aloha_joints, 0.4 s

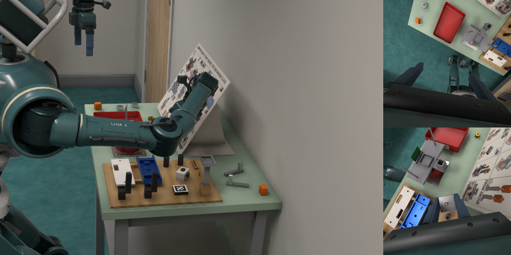R joints 79 15 -69 63 -78 88 -66, 533 4 114, -20 50 -84, 93 38 0, 34. L joints 153 62 -119 115 -52 105 -130, 325 280 311, -1 0 -100, -1 -100 0, 110. Torso joints 324. Base. Camera -293 -1592 930, 44 80 -41, 89 -46 7
[2.674, 1.074, -2.071, 2.007, -0.916, 1.827, -2.262, 1.00, 1.378, 0.264, -1.207, 1.097, -1.359, 1.529, -1.152, 0.31, 0.324, 0.000, 0.000, 0.000]

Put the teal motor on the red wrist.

[2.674, 1.074, -2.070, 2.007, -0.915, 1.827, -2.261, 1.00, 1.491, -0.155, -1.263, 0.724, -1.298, 1.873, -1.765, 0.00, 0.324, 0.000, 0.000, 0.000]
